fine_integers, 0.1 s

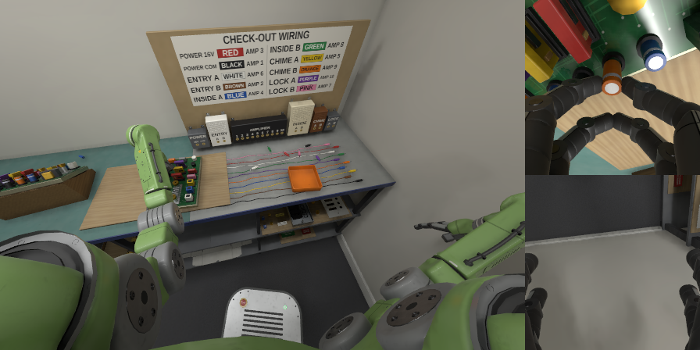R 319 -542 126, 0 0 -100, 98 20 0, 126, tips 18 -74 147, 18 74 147, -18 74 147, -18 -74 147. L 562 518 83, 8 26 -96, -96 28 0, 11, tips 18 13 147, 18 -15 147, -18 -4 143, -18 6 144. Base. Camera 108 7 713, 61 5 -79, 9 -100 0
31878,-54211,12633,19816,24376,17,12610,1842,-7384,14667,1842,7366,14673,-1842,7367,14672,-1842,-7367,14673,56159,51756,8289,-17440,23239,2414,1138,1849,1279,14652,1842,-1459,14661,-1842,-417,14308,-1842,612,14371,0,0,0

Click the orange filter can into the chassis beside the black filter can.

31886,-54218,12627,19819,24378,6,12610,1842,-7381,14668,1842,7362,14675,-1842,7362,14674,-1842,-7362,14674,56057,51829,8214,-17481,23285,2319,0,1848,-1621,13052,1842,2641,12061,-1842,2583,12308,-1842,-2388,12371,-1,4,-4
